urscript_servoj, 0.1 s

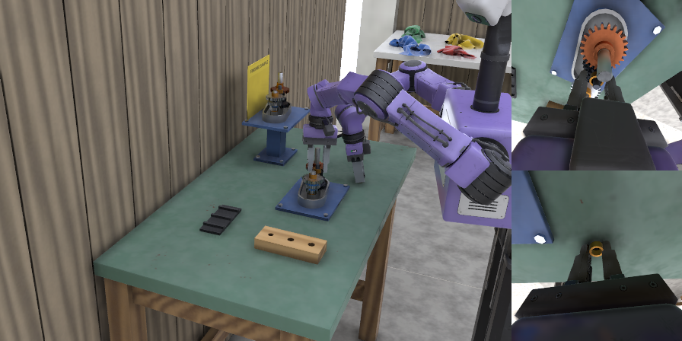R joints 101 69 69 130 65 104 26, 338 -237 18, -24 0 -97, 0 -100 0, 22. L joints 124 -9 58 76 -20 -90 13, 461 -80 106, -2 12 -99, -98 -18 -1, 32. Torso joints 714. Base. Camera 337 1485 807, 17 -89 -42, -98 -20 2
servoj([1.7629, 1.2084, 1.2078, 2.2648, 1.1423, 1.8238, 0.4523]) # right
rq_move(196) # right
servoj([2.1642, -0.1526, 1.0101, 1.3242, -0.3561, -1.5704, 0.2273]) # left
rq_move(169) # left
set_torso([0.714])
set_base([0.000, 0.000, 0.0000])

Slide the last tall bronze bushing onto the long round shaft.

servoj([1.8104, 1.1880, 1.2370, 2.2426, 1.1816, 1.8848, 0.4212]) # right
rq_move(204) # right
servoj([2.1905, -0.1044, 1.0495, 1.3429, -0.3421, -1.6114, 0.2300]) # left
set_base([0.000, 0.000, -0.0003])
